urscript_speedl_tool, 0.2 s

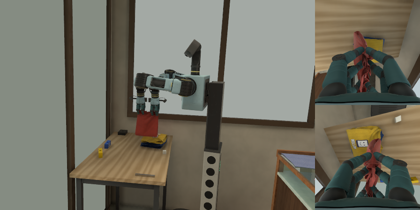R -3 372 1873, 4 98 19, -25 20 -95, 0, tips 18 2 129, 19 19 129, -19 18 129, -19 0 129. L -115 371 1899, 4 98 19, 17 -20 96, 0, tips 18 1 131, 19 -14 131, -19 -13 130, -19 4 132. Base. Camera 1450, 1 16 99, 100 -4 0

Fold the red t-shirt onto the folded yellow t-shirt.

speedl(in_tool([0.039, -0.093, 0.027, 0.28, 0.00, -0.01]), a=5) # right
rq_move(255) # right
set_thumb([0.000, 0.000, 0.000]) # right
set_index([0.000, 0.000, 0.000]) # right
set_middle([0.000, 0.000, 0.000]) # right
set_ring([0.000, 0.000, 0.000]) # right
speedl(in_tool([-0.042, 0.089, 0.029, -0.28, 0.00, 0.05]), a=5) # left
rq_move(255) # left
set_thumb([0.000, 0.000, 0.000]) # left
set_index([0.000, 0.000, 0.000]) # left
set_middle([0.000, 0.000, 0.000]) # left
set_ring([0.000, 0.000, 0.000]) # left
set_base([0.000, 0.000, 0.00])
